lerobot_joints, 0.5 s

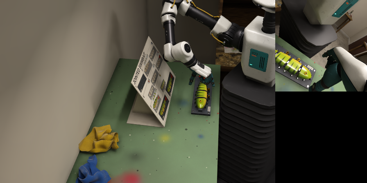R joints -13 119 129 -36 59 76, 255 -198 160, 1 0 -100, -51 86 0, 67, tips 17 -9 124, 15 103 125, 6 43 74, -10 40 65, -21 39 59. Torso joints 270. Base. Camera 1463 482 1226, -57 -53 -63, -64 76 -5
{"j1.pos": -12.8, "j2.pos": 118.9, "j3.pos": 129.0, "j4.pos": -36.0, "j5.pos": 58.6, "j6.pos": 76.5, "grip.pos": 70, "thumb_x.pos": 16.9, "thumb_y.pos": -9.4, "thumb_z.pos": 123.7, "index_x.pos": 14.9, "index_y.pos": 102.8, "index_z.pos": 124.6, "middle_x.pos": 6.0, "middle_y.pos": 43.3, "middle_z.pos": 74.4, "ring_x.pos": -9.6, "ring_y.pos": 39.8, "ring_z.pos": 65.5, "little_x.pos": -21.0, "little_y.pos": 39.2, "little_z.pos": 59.3, "t1.pos": 269.8, "forward.pos": 0.0, "left.pos": 0.0, "turn_left.pos": 0.0}

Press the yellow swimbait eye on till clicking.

{"j1.pos": -3.5, "j2.pos": 121.4, "j3.pos": 128.2, "j4.pos": -29.4, "j5.pos": 66.0, "j6.pos": 77.7, "grip.pos": 74, "thumb_x.pos": 15.0, "thumb_y.pos": -11.6, "thumb_z.pos": 123.5, "index_x.pos": 15.1, "index_y.pos": 106.1, "index_z.pos": 124.1, "middle_x.pos": 6.0, "middle_y.pos": 43.3, "middle_z.pos": 73.9, "ring_x.pos": -9.6, "ring_y.pos": 39.8, "ring_z.pos": 65.6, "little_x.pos": -21.6, "little_y.pos": 39.3, "little_z.pos": 58.5, "t1.pos": 269.7, "forward.pos": 0.1, "left.pos": 0.0, "turn_left.pos": 0.0}
